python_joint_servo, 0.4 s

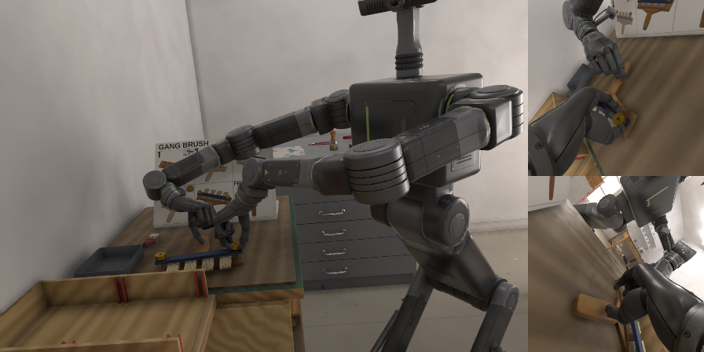R joints 72 42 -85 41 136 -107 -144, 465 -311 45, 1 47 -88, -72 61 32, 19, tips 15 23 124, 15 71 125, 6 43 74, -10 40 66, -22 39 60. L joints 82 1 -96 82 62 -50 32, 441 -185 59, 1 1 -100, -53 85 0, 17, tips 15 -32 124, 23 -66 126, 6 -62 125, -9 -40 57, -21 -40 52. Torso joints 330. Base. Camera 822 660 473, -48 -84 -25, -85 52 -10
right.servo_j([1.263, 0.741, -1.478, 0.721, 2.382, -1.872, -2.512])
right.gripper.move(0.019)
right.move_thumb(0.015, 0.023, 0.124)
right.move_index(0.015, 0.071, 0.125)
right.move_middle(0.006, 0.043, 0.074)
right.move_ring(-0.010, 0.040, 0.066)
right.move_little(-0.022, 0.039, 0.060)
left.servo_j([1.431, 0.009, -1.679, 1.435, 1.088, -0.875, 0.566])
left.gripper.move(0.017)
left.move_thumb(0.015, -0.032, 0.124)
left.move_index(0.023, -0.066, 0.126)
left.move_middle(0.006, -0.062, 0.125)
left.move_ring(-0.009, -0.040, 0.057)
left.move_little(-0.021, -0.040, 0.052)
torso.move(0.330)
base.move(0.000, 0.000, 0.000)

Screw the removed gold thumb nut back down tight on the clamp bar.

right.servo_j([1.258, 0.734, -1.481, 0.709, 2.381, -1.874, -2.514])
right.gripper.move(0.033)
right.move_thumb(0.018, 0.009, 0.125)
right.move_ring(-0.010, 0.041, 0.066)
right.move_little(-0.021, 0.039, 0.060)
left.servo_j([1.398, -0.022, -1.598, 1.187, 1.704, -0.890, -0.518])
left.gripper.move(0.002)
left.move_thumb(0.016, -0.046, 0.120)
left.move_index(0.022, -0.055, 0.123)
left.move_middle(0.006, -0.055, 0.122)
left.move_ring(-0.011, -0.041, 0.056)
left.move_little(-0.021, -0.041, 0.051)
torso.move(0.328)
